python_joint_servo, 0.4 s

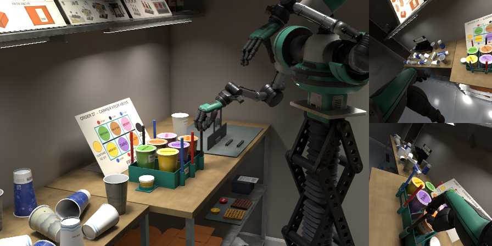R joints -4 33 -15 125 7 -59 29, 459 -200 189, 29 0 -96, 95 8 29, 3, tips 16 44 121, 24 62 126, 6 64 126, -10 40 66, -21 39 59. L joints 113 60 -77 120 -96 94 -121, 412 179 530, 0 0 -100, -100 0 0, 96, tips 15 12 123, 21 -106 124, 4 -106 125, -13 -107 122, -28 -104 102. Torso joints 446. Base. Camera 1235 1631 754, -34 -90 -26, -94 35 -1
right.servo_j([-0.076, 0.574, -0.258, 2.174, 0.117, -1.034, 0.501])
right.gripper.move(0.003)
right.move_thumb(0.016, 0.044, 0.121)
right.move_index(0.024, 0.062, 0.126)
right.move_middle(0.006, 0.064, 0.126)
right.move_ring(-0.010, 0.040, 0.066)
right.move_little(-0.021, 0.039, 0.059)
left.servo_j([1.967, 1.049, -1.345, 2.100, -1.674, 1.639, -2.108])
left.gripper.move(0.096)
left.move_thumb(0.015, 0.012, 0.123)
left.move_index(0.021, -0.106, 0.124)
left.move_middle(0.004, -0.106, 0.125)
left.move_ring(-0.013, -0.107, 0.122)
left.move_little(-0.028, -0.104, 0.102)
torso.move(0.446)
base.move(0.000, 0.000, 0.000)

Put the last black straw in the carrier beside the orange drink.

right.servo_j([-0.072, 0.575, -0.257, 2.180, 0.122, -1.043, 0.500])
right.gripper.move(0.005)
right.move_thumb(0.016, 0.043, 0.121)
right.move_index(0.024, 0.063, 0.126)
right.move_middle(0.006, 0.065, 0.126)
left.servo_j([1.967, 1.048, -1.346, 2.099, -1.675, 1.639, -2.108])
base.move(0.000, 0.000, -0.001)
